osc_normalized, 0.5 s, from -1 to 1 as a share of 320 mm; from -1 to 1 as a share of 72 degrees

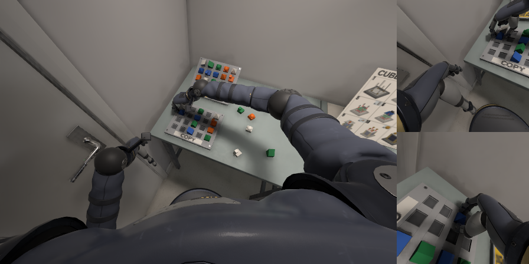R 592 -2 26, 1 1 -100, 52 85 1, 30, tips 15 25 124, 24 70 125, 6 70 125, -10 43 56, -22 42 51. L 355 154 93, -5 -32 -94, -91 -37 17, 96, tips 15 12 123, 21 -106 124, 4 -106 125, -13 -107 122, -28 -104 102. Base. Camera 114 -11 652, 47 -8 -88, -17 -99 0

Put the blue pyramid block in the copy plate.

[0.002, -0.001, 0.094, 0.000, 0.000, 0.000, 0.27, 0.002, -0.006, -0.001, 0.000, 0.009, 0.000, 0.000, 0.009, 0.000, 0.001, -0.003, 0.011, 0.001, -0.004, 0.006, 0.000, 0.000, 0.000, 0.000, 0.000, 0.000, -1.00, 0.000, 0.000, 0.000, 0.000, 0.000, 0.000, 0.000, 0.000, 0.000, 0.000, 0.000, 0.000, 0.000, 0.000, 0.000, 0.000, 0.000, 0.000]
